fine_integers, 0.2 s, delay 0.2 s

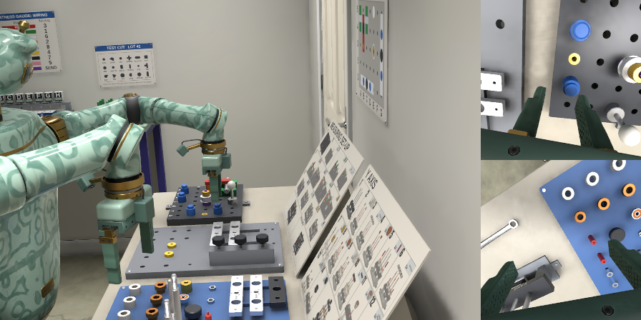R 447 -238 167, -1 0 -100, 17 99 0, 110. L 475 397 66, 0 0 -100, -1 100 0, 37. Base. Camera 785 -1147 599, -15 95 -27, 99 14 -6
44726,-23833,16746,-2710,-31246,-26,11000,47492,39720,6584,84,-31372,50,3672,0,0,0

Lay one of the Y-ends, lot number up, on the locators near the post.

44740,-23850,16733,-2710,-31245,-30,11000,48038,36010,6503,-4806,-30977,31,3672,5,1,1
